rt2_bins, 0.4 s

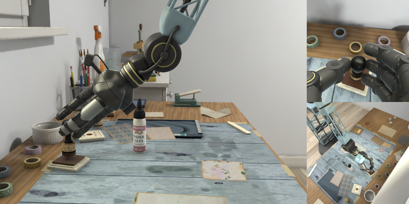R 932 -189 102, 78 4 -63, 5 -100 0, 22, tips 0 -23 176, 30 18 177, 0 22 178, -30 18 177. Camera 702 586 331, 4 -98 -21, -100 -4 1

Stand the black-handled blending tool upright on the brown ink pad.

0 128 128 121 128 128 128 243 128 127 128 128 128 128 128 128 128 128 128 128
